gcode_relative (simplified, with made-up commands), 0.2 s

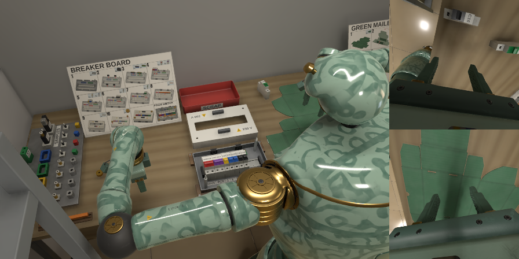R 362 -251 953, -1 0 -100, 100 6 -1, 64. L 424 434 917, 0 -1 -100, 98 -20 0, 64. Base. Camera -158 508 1761, 60 -30 -74, -49 -87 -5

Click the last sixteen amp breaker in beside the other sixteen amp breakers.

T2 G91 G1 X8.3 Y49.6 Z-1.2 A0.0 B0.1 C0.4 S64.1
